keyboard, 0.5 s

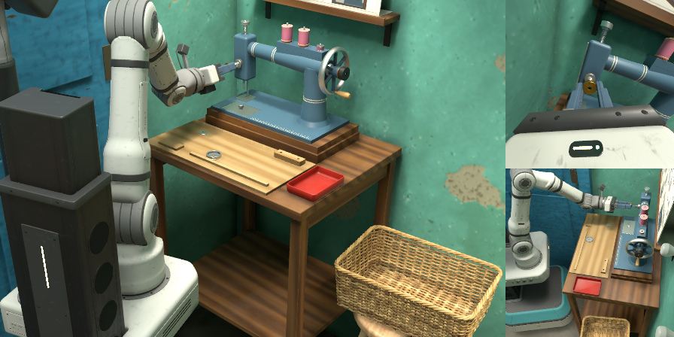R -66 624 1802, 64 0 77, 71 -39 -59, 25. Base. Camera 793, 0 46 89, 100 -1 0

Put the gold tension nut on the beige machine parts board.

> a2 s2 i11 j14 x25
